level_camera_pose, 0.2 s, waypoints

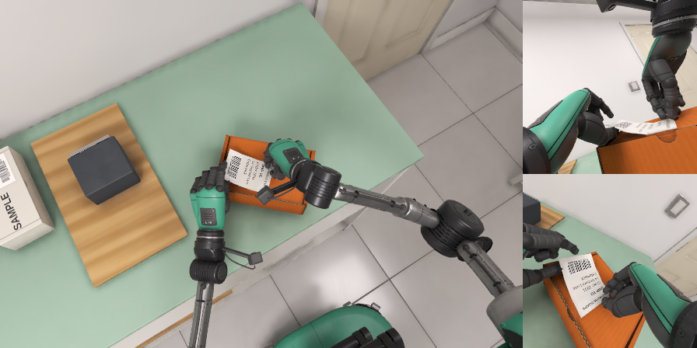R 45 863 337, -18 98 6, -32 -12 94, 5, tips 16 36 124, 21 57 126, 4 56 125, -13 60 122, -28 60 109. L -63 846 322, 16 36 92, 15 91 -38, 8, tips 15 -31 125, 15 -63 126, 6 -43 74, -10 -40 66, -21 -39 60. Base. Camera 962, 2 94 35, 100 -2 0
R511716334482598506468488594005t500500500i500500500m500500500r500500500l500500500 L484711330516536592515591462008t500500500i500500500m500500500r500500500l500500500 B500500500

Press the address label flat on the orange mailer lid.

R511719335483598504467490594021t498490502i500501500m499512505r500501501 L485712331511537592504592462008i501500500
